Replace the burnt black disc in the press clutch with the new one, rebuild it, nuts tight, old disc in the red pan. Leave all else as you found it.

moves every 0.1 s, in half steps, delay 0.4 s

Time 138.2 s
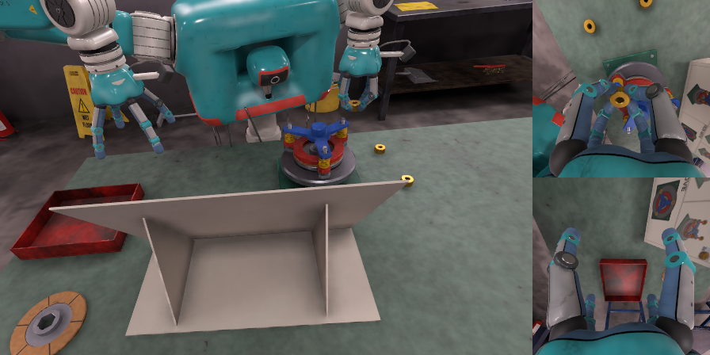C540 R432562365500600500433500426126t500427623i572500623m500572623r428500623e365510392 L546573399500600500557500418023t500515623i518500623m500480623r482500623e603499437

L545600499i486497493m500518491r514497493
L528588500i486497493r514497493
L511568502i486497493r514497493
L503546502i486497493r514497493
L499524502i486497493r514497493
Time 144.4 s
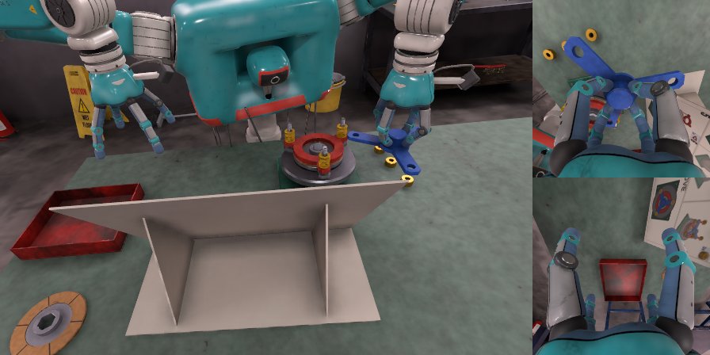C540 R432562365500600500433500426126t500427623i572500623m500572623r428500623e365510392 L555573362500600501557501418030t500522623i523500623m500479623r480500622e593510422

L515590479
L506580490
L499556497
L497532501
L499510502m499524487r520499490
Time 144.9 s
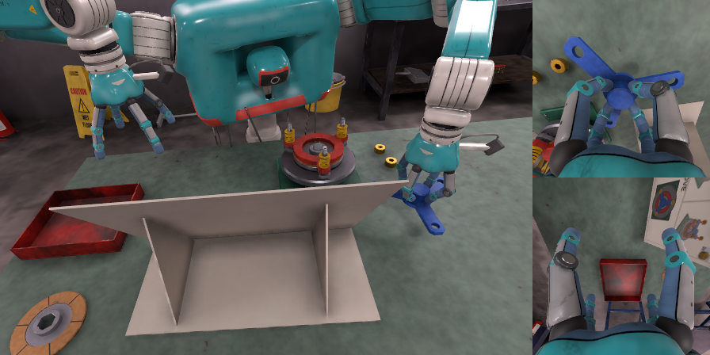C540 R432562365500600500433500426126t500427623i572500623m500572623r428500623e365510392 L565598349500600501557501418030t500522623i523500623m500479623r480500622e589527414

L499498502
hold
hold
L499500502t500492497i489500496m499513495r511500496
Lt500499500i499500500m500501500r501500500
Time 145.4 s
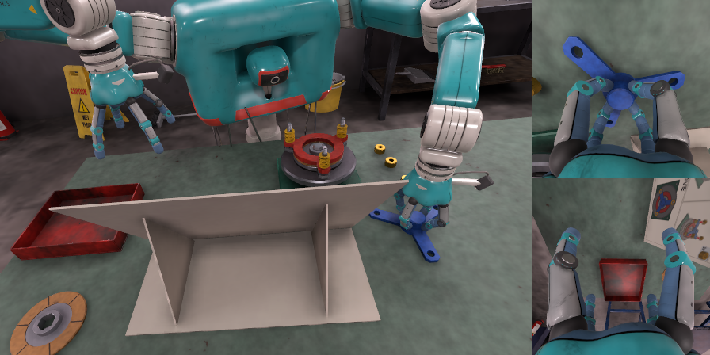C540 R432562365500600500433500426126t500427623i572500623m500572623r428500623e365510392 L566612348500600500557500418030t500522623i523500623m500479623r480500622e587536412

L499498502t500501500i501500500m500499500r499500500
Lt500502500i502500500m500498500r498500500
L499494502
L499484502e499484502
L498458503
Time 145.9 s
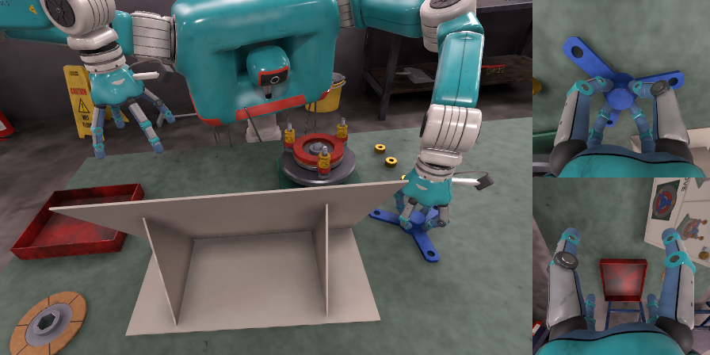C540 R432562365500600500433500426126t500427623i572500623m500572623r428500623e365510392 L566612348500600500557500418031t500522623i524500623m500478623r479500623e587536412

L495434509
L487414530m500498500r498500500
L473404554i499500500
L462406571t500501500r497500500
L459414580
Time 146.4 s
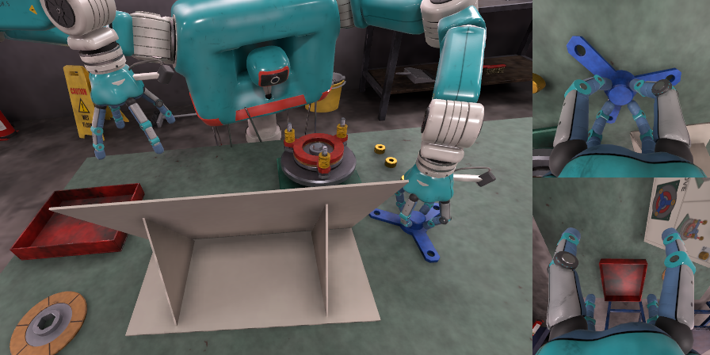C540 R432562365500600500433500426126t500427623i572500623m500572623r428500623e365510392 L566608348500600500557500418035t500525623i526500623m500476623r477500623e587533413

L456424585
L453434591i501500500
L448452599
L445472604
L444488606
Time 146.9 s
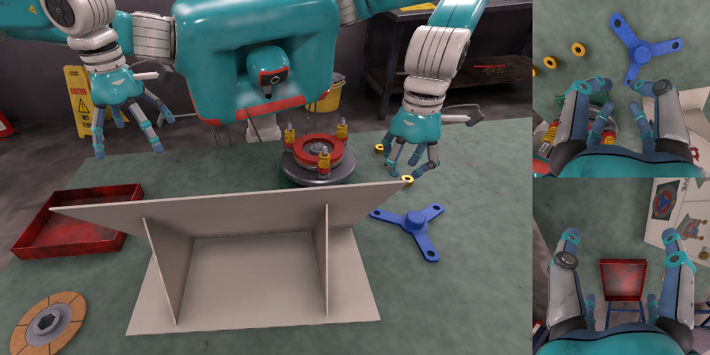C540 R432562365500600500433500426126t500427623i572500623m500572623r428500623e365510392 L558585362500600500557499418037t500525623i525500623m500475623r475500623e595514421

L447498601e495468516
L457508579
L469514556
L484512530
hold
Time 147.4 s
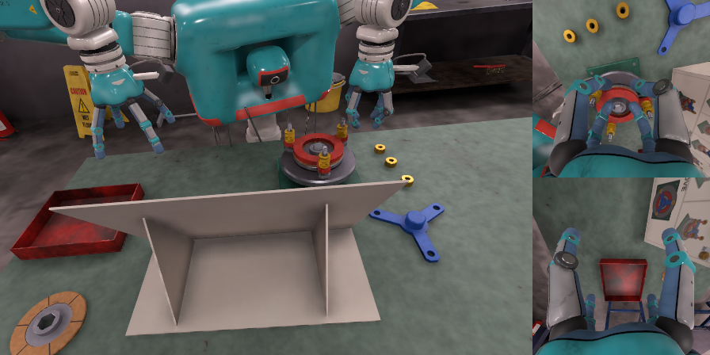C540 R432562365500600500433500426126t500427623i572500623m500572623r428500623e365510392 L544574389500600499557499418038t500525623i526500623m500474624r474500623e599502431

L499498502
hold
L500500500t500496500i496500500m500505500r504500500
L499516502t500495500m500506500
L499534502t500495500i495500500m500506500r505500500
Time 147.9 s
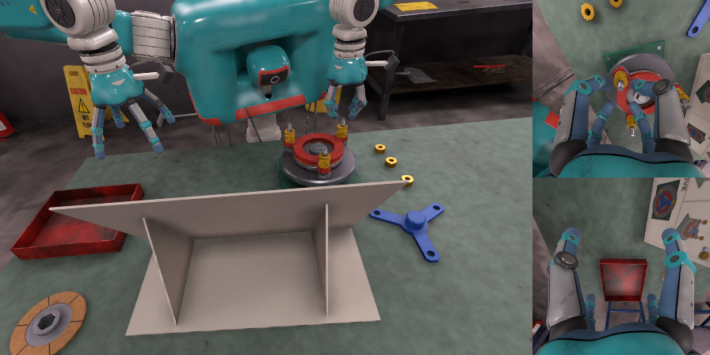C540 R432562365500600500433500426126t500427623i572500623m500572623r428500623e365509392 L537577402500600500557500418038t500525623i526500623m500474624r474500623e597499431

L499542502t500495500i495500500m500506499r505500500
L499540502t500495500i495500500m500506499r505500500
L498532503t500495500i495500500m500506500r505500500
L498524503t500495500i495500500m500505500r505500500
L499514502t500500499i500500499m500499500r505500500
Lt500500499i501500499m500499499r505500500
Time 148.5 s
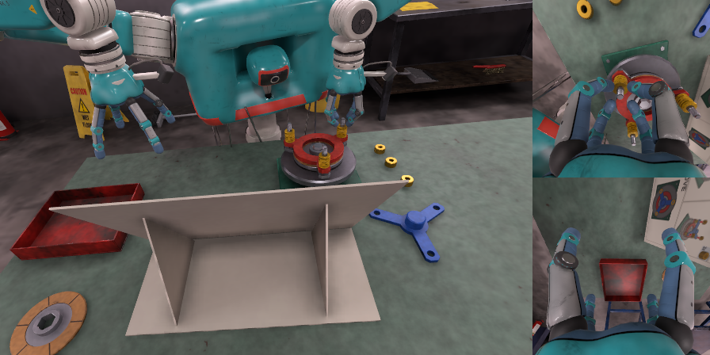C540 R432562365500600500433500426126t500427623i572500623m500572623r428500623e365509392 L537584402500600500557500418026t500520623i521500623m500480623r479500623e597502429

Lt500495498i495500498m500506497r503500498
Lt500491497i488500496m500512495r508500496
Lt500490497i486500495m500514495r509500495
L499494502
L499474502t500491496m500512495
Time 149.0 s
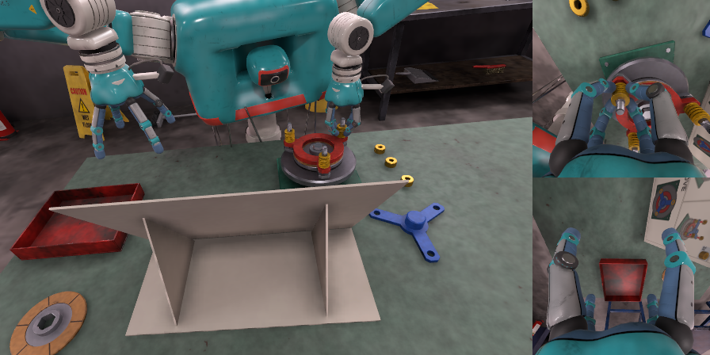C540 R432562365500600500433500426126t500427623i572500623m500572623r428500623e365509392 L536589402500600500557500418022t500518623i520500623m500483624r485500624e596505426

L500450500r509500495
L499436502i487500494m500512494
L501434503
L519436504i486500494m501513494
L538446506
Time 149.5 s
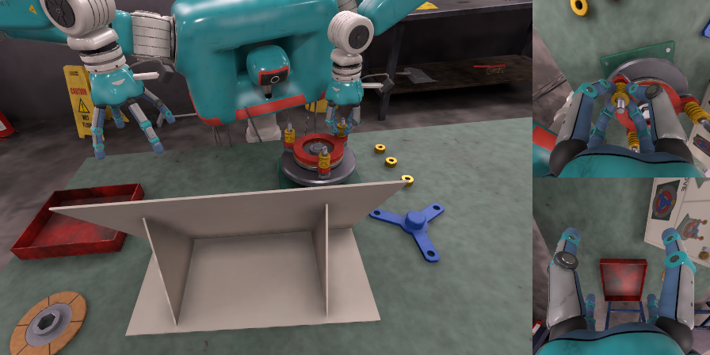C540 R432562365500600500433500426126t500427623i572500623m500572623r428500623e365509392 L536588402500600500557500418018t500516624i518500623m500485624r486500623e597504427

L567488512e545498553
L591534519
L598560519
L595570517m501513494
L590576517m501513494
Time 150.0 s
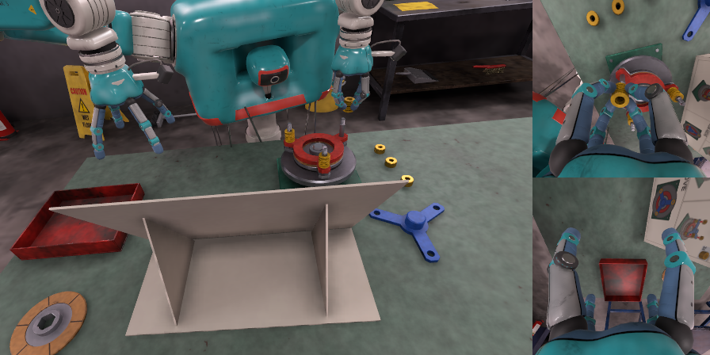C540 R432562365500600500433500426126t500427623i572500623m500572623r428500623e365509392 L541571403500600500557500418018t500516624i518500623m500485623r486500622e601497436

L587576517t500490495i485501493m501514493r510501495
L585578518i485501493m502514493
L579580517t500489495i484501493m502516492r511501495e528538535
L552576510t500488494i483501492m502517491r512501494e516536512
L525568505i483501491m502517491r512501494e509534493
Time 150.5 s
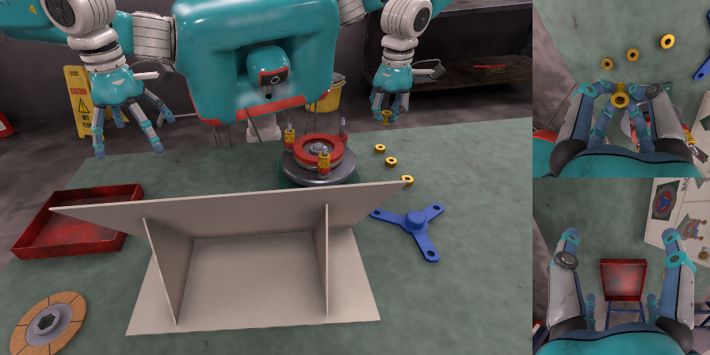C540 R432562365500600500433500426126t500427623i572500623m500572623r428500623e365510392 L566587407500600500557500418018t500516624i518500623m500485623r486500622e617508450

L510550503i483501491m502517491r512501494e503526488
L502532501i483501492m502517491r512501494e502518489
L499512502i483501492m502517491r512501494e498506492
L499502502i484501492m502517491r512501494e499500497
Li484501492m502517491r512501494
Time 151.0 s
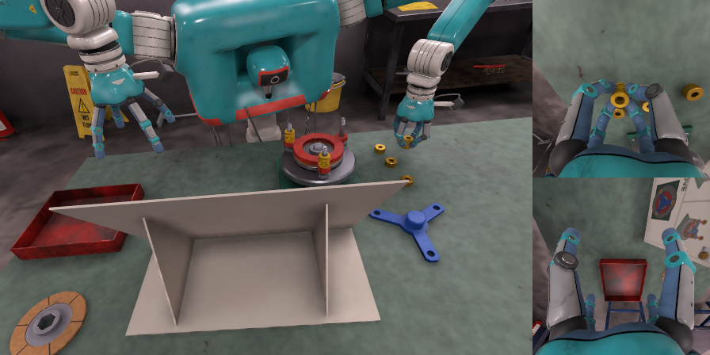C540 R432562365500600500433500426126t500427623i572500623m500572623r428500623e365509392 L583609410500600500557500418018t500516624i518500623m500485623r486500622e624519456

Li484501492m502517491r511501494
Lt500491496i487501495m502513494r509501496
L499500502t500497499i496500499m501505498r503500499
Lt500501500i501500500m500499500r499500500
L500500500t500502500i502500500m500498500r498500500
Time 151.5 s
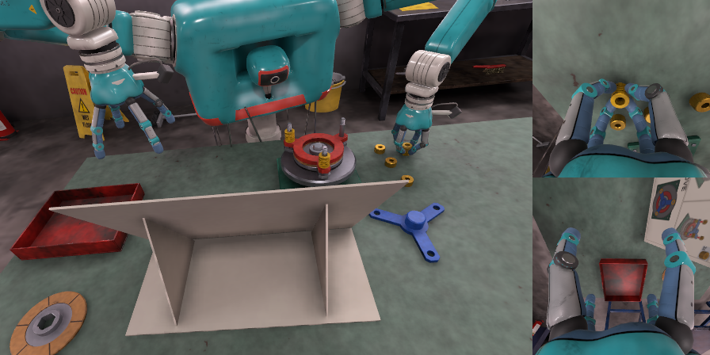C540 R432562365500600500433500426126t500427623i572500623m500572623r428500623e365509392 L583613410500600500557500418018t500516623i518500623m500485623r486500622e624520455

L500498500t500503500i503500500m500497500r497500500
L499492502t500504500i504500500m500496500r496500500
L499482502t500508499i508500499m500491499r491500500
L499460502t500506499i504500499
L495436497i502500500
L474416485t500501500m500498500
L453408474
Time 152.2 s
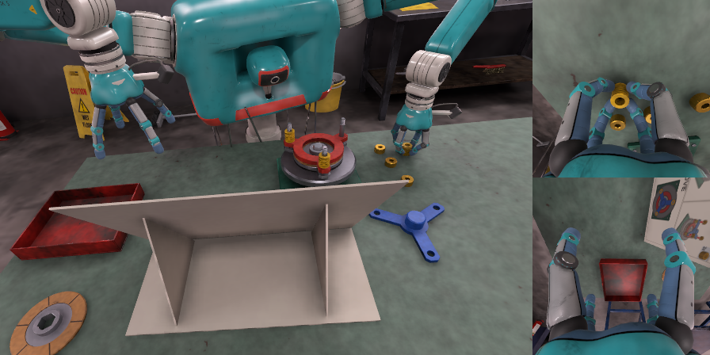C540 R432562365500600500433500426126t500427623i572500623m500572623r428500623e365509392 L583613410500600500557500418025t500520624i522500624m500482623r483500623e624520455

L435410464r499500500e466454459
L426416456
L420424454
L417432452
L410448448
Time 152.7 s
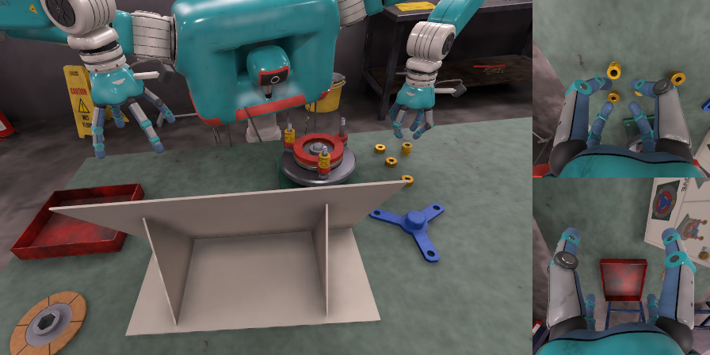C540 R432562365500600500433500426126t500427623i572500623m500572623r428500623e365509392 L578595407500600500557500418038t500526623i526500623m500474623r475500623e622513456

L403466444e425480423
L399484442
L399492439
L399498442
L405500445
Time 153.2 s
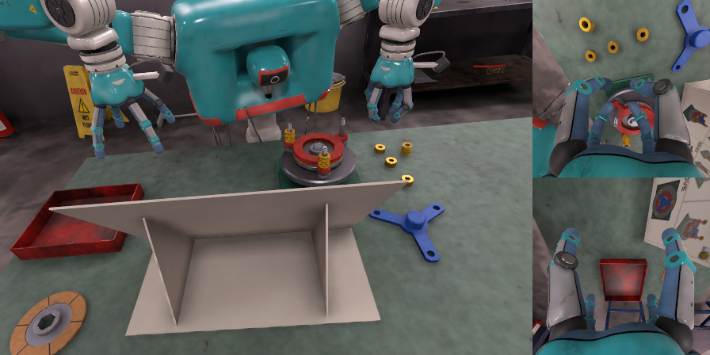C540 R432562365500600500433500426126t500427623i572500623m500572623r428500623e365509392 L556576394500600500557500418038t500526623i526500623m500475623r475500623e608503439

L425508458
L449516472
L475512487
hold
hold
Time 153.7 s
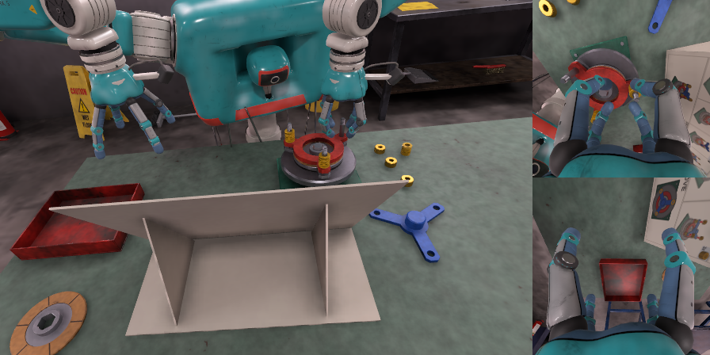C540 R432562365500600500433500426126t500427623i572500623m500572623r428500623e365509392 L528575378500600501557500418038t500526623i526500623m500475623r475500623e584503419

hold
hold
L500516500t500496500i495500500m500503500r503500500
L502536501t500495500m500504500r504500500
L502542501t500495500i494500499
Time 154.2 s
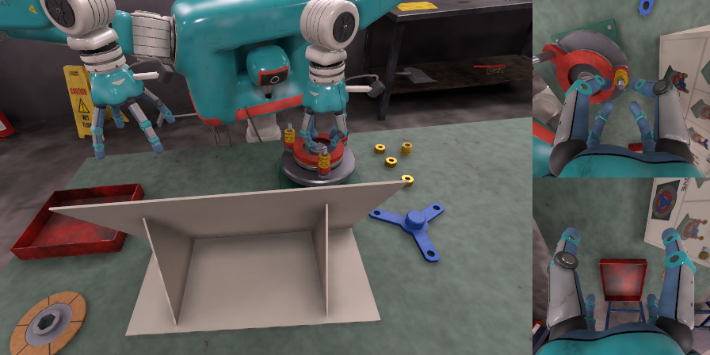C540 R432562365500600500433500426126t500427623i572500623m500572623r428500623e365509392 L521577374500600500557500418038t500526623i526500623m500475623r475500623e577506415

L502540501t500495500i494500499m500504500r504500500
L500534500t500495500i495500500m500504500r504500500
L499526502t500495500i496500500m500504500r504500500
L499512502t500501500i501500500m500504500r504500500
L499502502t500501500m500504501r504500501
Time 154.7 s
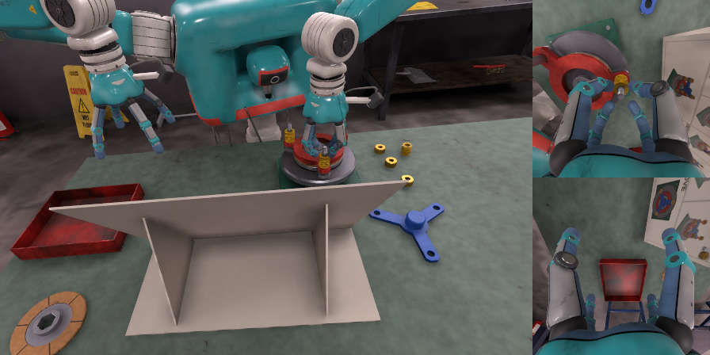C540 R432562365500600500433500426126t500427623i572500623m500572623r428500623e365509392 L522584374500600500557500418030t500521623i521500623m500478623r478500623e577509414

Lm500504500r504500500
Lm500505500r505500500
Lt500499500m500502500r502500500
L502494501t500495498i494500498m500506497r506500497
L500472500t500492496i489500495m500511494r510500494
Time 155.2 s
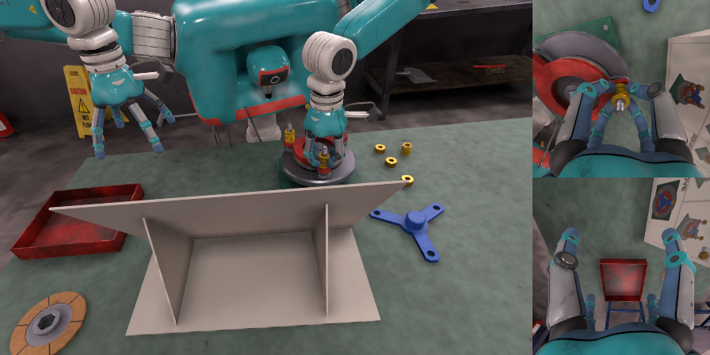C540 R432562365500600500433500426126t500427623i572500623m500572623r428500623e365509392 L522590374500600500557500418023t500519623i519500623m500482623r483500623e577512413

L499448502t500490495i486500494m500514492r513500493
L499436502t500492496i489500495m500511494r510500495
L503432502t500493497i490500496m500510495r508500496
L523434500
L548444498
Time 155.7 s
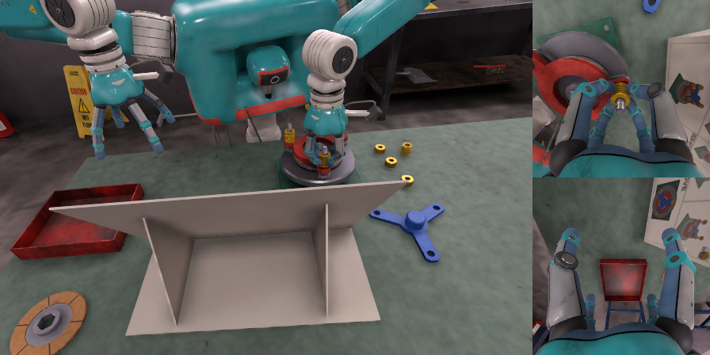C540 R432562365500600500433500426126t500427623i572500623m500572623r428500623e365509392 L522588374500600500557500418019t500518623i519500623m500485623r486500623e577511413

L580476499e553488532
L606510498
L615534499
L612546500
L608556499
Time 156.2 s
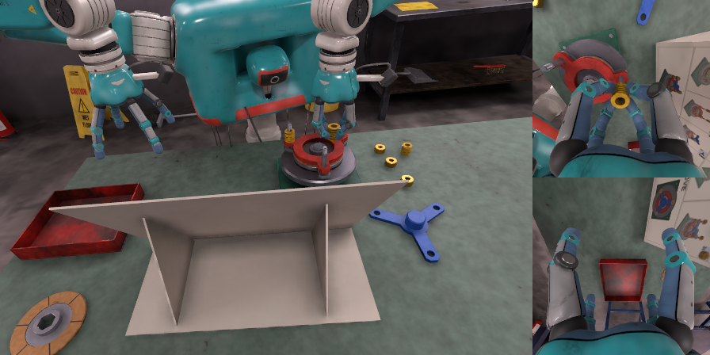C540 R432562365500600500433500426126t500427623i572500623m500572623r428500623e365509392 L527571373500600500557500418019t500517623i519500623m500485623r486500622e581504418

L603562499
L600564500
L599564499
L598568500
L589572500
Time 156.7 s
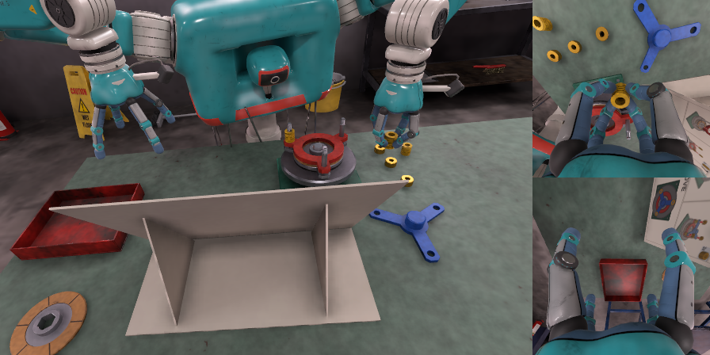C540 R432562365500600500433500426126t500427623i572500623m500572623r428500623e365509392 L557581373500600500557500418019t500517623i519500623m500485623r486500622e600510427

L561574499e515536507
L531572500
L511554502t500492497i488500495m501511495r510500496
L502532501t500493497i489500495m501509495r508500496
L500512500
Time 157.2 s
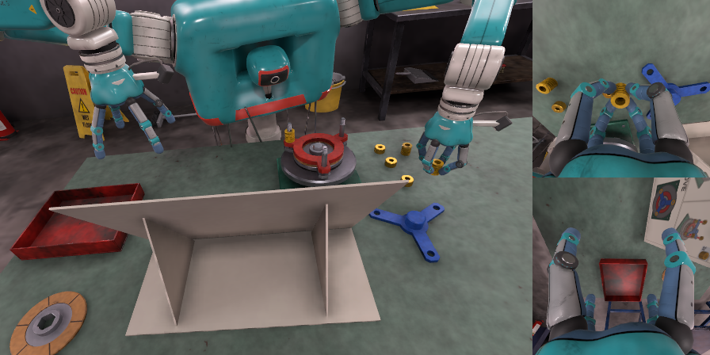C540 R432562365500600500433500426126t500427623i572500623m500572623r428500623e365509392 L584600372500600500557500418019t500517623i519500623m500485623r486500622e611522433

L499502502
Lm501511495r509500496
Li490500496m501510496r508500496
Lt500494498i492500497m501508497r507500497
L499498502t500498499i497500499m500503499r502500499
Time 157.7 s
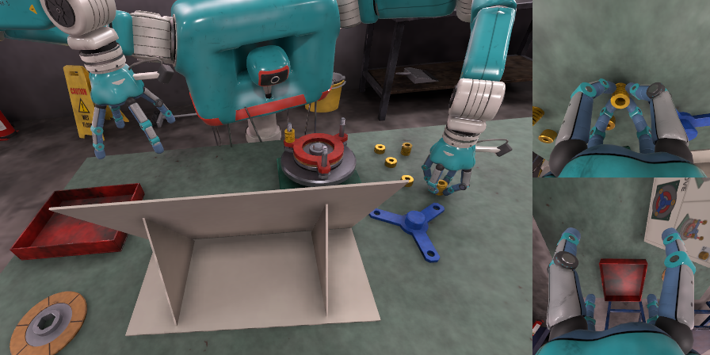C540 R432562365500600500433500426126t500427623i572500623m500572623r428500623e365509392 L588613372500600500557500418019t500517623i518500622m500485623r486500622e611528432

Lt500501500i501500500m500499500r499500500
L499496502499500502500t500502500i502500500m500498500r498500500
Lt500503500i503500500m500497500r497500500
L499492502t500504500i504500500m500496500r496500500
L499482502t500506500i506500500m500492500r491500500
L499458502i504500500
L493434503
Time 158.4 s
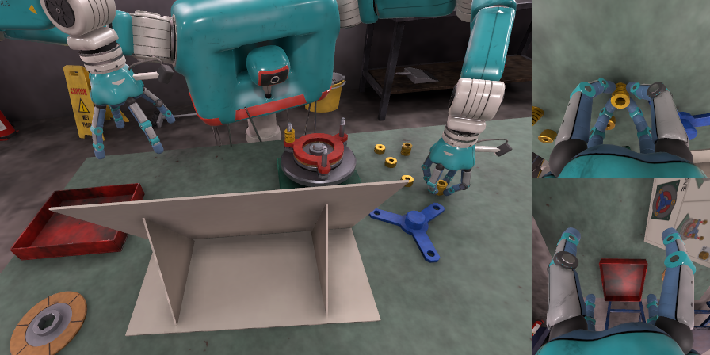C540 R432562365500600500433500426126t500427623i572500623m500572623r428500623e365509392 L588613372500600500557500418022t500519623i520500623m500484623r484500623e611528432

L469416512m500497500
L441408521
L423414528501500498500
L413422532
L408426533
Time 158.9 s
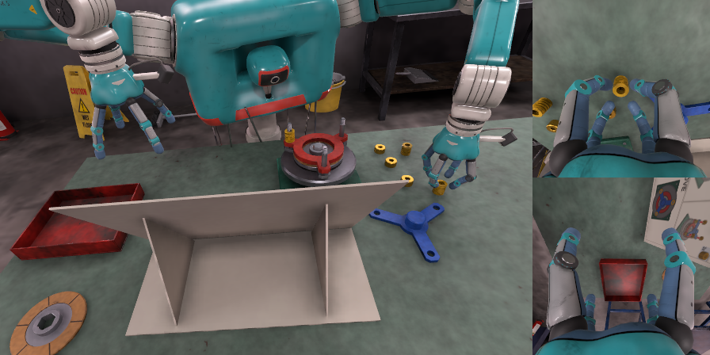C540 R432562365500600500433500426126t500427623i572500623m500572623r428500623e365509392 L588605372500600500557500418036t500525623i525500623m500476623r476500623e612524434

L403430533e467452489
L397446536e459456483
L391464537e454464475
L390480539
L387490542
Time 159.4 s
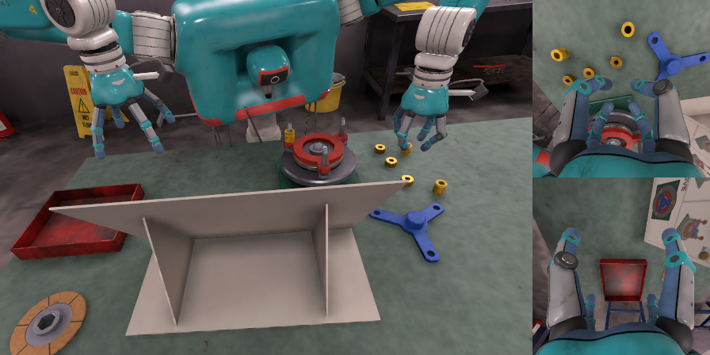C540 R432562365500600500433500426126t500427623i572500623m500572623r428500623e365509392 L567583379500600499557499418038t500526623i526500623m500475623r475500623e608510435

L385496541
L385498541
L388498540
L395500540
L414508530
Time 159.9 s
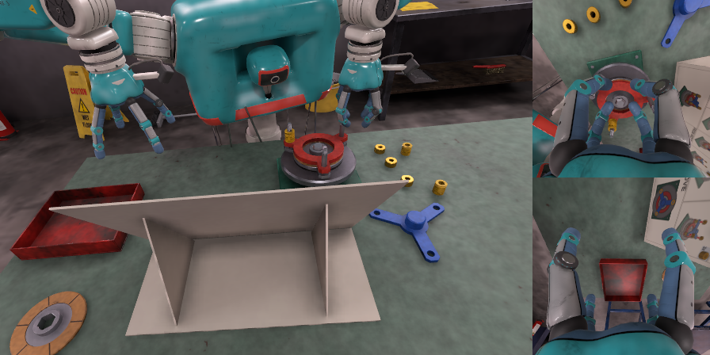C540 R432562365500600500433500426126t500427623i572500623m500572623r428500623e365509392 L537574390500600500557500418038t500526623i526500623m500475623r475500623e594500428

L441516521
L471512510
hold
hold
hold
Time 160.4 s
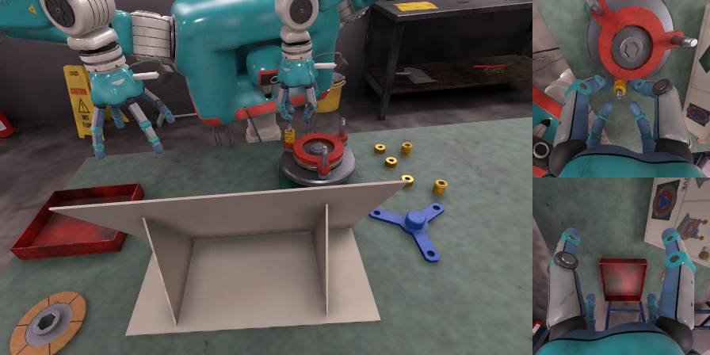C540 R432562365500600500433500426126t500427623i572500623m500572623r428500623e365509392 L509575400500600500557500418038t500526623i526500623m500475623r475500623e573497418

L499516502t500496500i497500500m500504500r503500500
L499534502t500495500i496500500m500505500r504500500
L499542502t500495500
L500540500t500495500i496500500m500505500r504500500
L499532502t500495500i496500500m500505500r504500500e488512493
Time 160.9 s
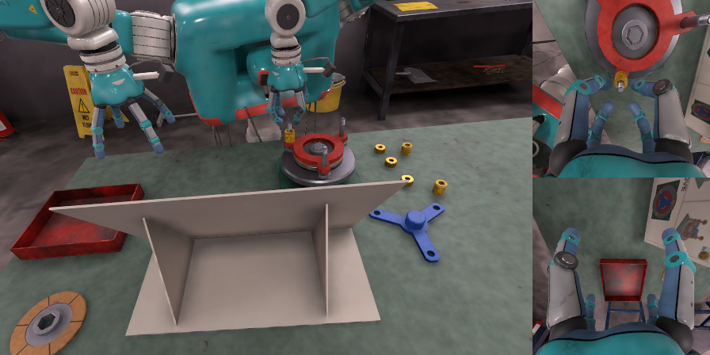C540 R432562365500600500433500426126t500427623i572500623m500572623r428500623e365509392 L505577401500600500557500418038t500526623i526500623m500475623r475500623e570498417

L499524502t500495500i496500500m500505500r504500500
L499512502t500495500i496500500m500505500r504500500
Lt500500499i501500500m500501500r504500500
Lt500500499i501500500r504500500
Lm500500499r504500500
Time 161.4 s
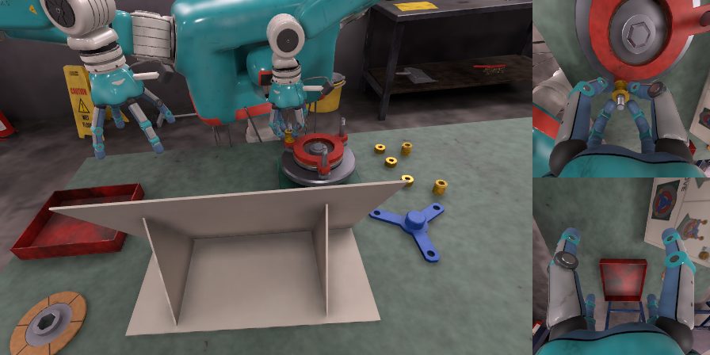C540 R432562365500600500433500426126t500427623i572500623m500572623r428500623e365510392 L505588401500600500557500418024t500518623i521500623m500481623r480500623e567503414

Lr503500500
L502494501t500496498i494500497m500507497r505500497
L502472501t500492497i488500495m500513495r510500495
L499448502m500512495
L499434502i490500496
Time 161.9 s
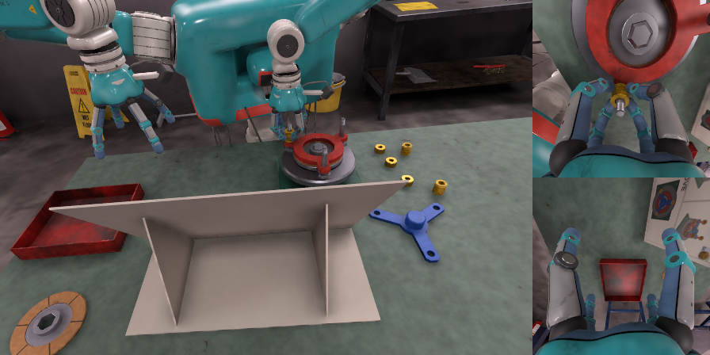C540 R432562365500600500433500426126t500427623i572500623m500572623r428500623e365510392 L505589401500600500557500418022t500517623i520500623m500482624r484500623e567503414

L504430500
L524432498
L551440496
L586466493
L613494491
